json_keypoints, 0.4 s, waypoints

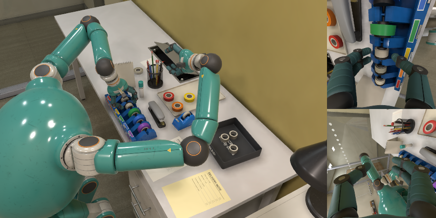R 542 -22 313, -10 91 -39, 3 -39 -92, 48, tips 0 -33 145, 12 32 146, -12 32 146. L 390 94 67, 33 -2 -94, -94 7 -33, 46, tips 0 32 146, 12 -31 147, -12 -31 146. Base. Camera -22 -874 985, 39 62 -68, 85 -53 0
{"right": {"points": [554.0, -131.3, 360.2, 540.9, -8.3, 344.1, 542.7, -34.9, 282.0], "thumb": [0.0, -33.0, 145.0], "index": [11.5, 31.7, 146.3], "middle": [-11.5, 31.8, 146.4]}, "left": {"points": [350.9, 96.7, 180.6, 359.2, 96.5, 56.4, 421.0, 91.7, 77.9], "thumb": [0.0, 31.6, 145.6], "index": [11.5, -31.0, 146.8], "middle": [-11.5, -31.3, 146.5]}, "base": [0.0, 0.0, 0.000]}

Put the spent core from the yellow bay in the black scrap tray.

{"right": {"points": [554.0, -131.2, 360.2, 540.8, -8.1, 344.6, 542.7, -35.0, 281.6], "thumb": [0.0, -33.3, 145.0], "middle": [-11.5, 32.5, 146.5]}, "left": {"points": [356.5, 95.8, 164.5, 376.0, 95.5, 44.2, 416.3, 92.2, 58.4], "thumb": [0.0, 19.3, 145.6], "index": [11.5, -18.6, 146.8], "middle": [-11.5, -19.3, 146.5]}, "base": [0.0, -0.2, 0.000]}
